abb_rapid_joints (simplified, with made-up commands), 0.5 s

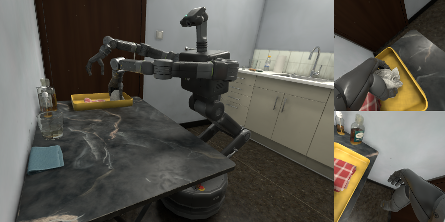R joints 125 64 -107 87 81 -67 36, 603 -419 911, -5 2 -100, 98 -18 -6, 60, tips 15 9 124, 21 84 125, 4 84 125, -13 85 121, -28 86 109. L joints 99 -23 -89 41 95 -71 -27, 500 -233 784, 0 30 -96, -2 96 30, 50, tips 15 -14 124, 21 -79 125, 4 -79 126, -12 -78 122, -28 -80 109. Torso joints 156. Base. Camera 805 872 1103, -49 -81 -33, -87 49 8
T_ROB_R: MoveAbsJ [125.4,63.8,-106.6,86.7,81.1,-66.9,35.7], v10, fine, tool0;
T_ROB_R: g_MoveTo 59.9;
T_ROB_R: Set_thumb [14.7,9.3,124.4];
T_ROB_R: Set_index [20.9,84.2,125.5];
T_ROB_R: Set_middle [3.8,84.3,125.4];
T_ROB_R: Set_ring [-12.6,84.8,121.4];
T_ROB_R: Set_little [-27.6,86.5,109.3];
T_ROB_L: MoveAbsJ [98.8,-23.2,-89.0,40.8,95.2,-71.2,-26.6], v10, fine, tool0;
T_ROB_L: g_MoveTo 49.7;
T_ROB_L: Set_thumb [15.0,-14.1,124.2];
T_ROB_L: Set_index [20.7,-78.6,125.2];
T_ROB_L: Set_middle [4.1,-78.9,125.8];
T_ROB_L: Set_ring [-12.2,-77.8,121.6];
T_ROB_L: Set_little [-27.9,-80.4,109.4];
Set_torso [155.9];
Set_base [0.0,0.0,0.0];

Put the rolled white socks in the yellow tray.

T_ROB_R: MoveAbsJ [125.5,63.7,-106.5,87.0,81.0,-67.0,36.0], v10, fine, tool0;
T_ROB_R: Set_thumb [14.8,9.6,124.4];
T_ROB_R: Set_index [20.9,83.8,125.5];
T_ROB_R: Set_middle [3.8,84.0,125.4];
T_ROB_R: Set_ring [-12.5,84.4,121.4];
T_ROB_R: Set_little [-27.5,86.5,109.3];
T_ROB_L: MoveAbsJ [98.9,-22.7,-89.0,41.6,95.1,-71.2,-26.3], v10, fine, tool0;
T_ROB_L: g_MoveTo 50.2;
T_ROB_L: Set_thumb [15.2,-14.1,124.5];
T_ROB_L: Set_index [20.7,-79.1,125.6];
T_ROB_L: Set_middle [4.1,-79.0,125.8];
T_ROB_L: Set_ring [-12.5,-79.6,121.3];
T_ROB_L: Set_little [-27.6,-82.1,109.1];
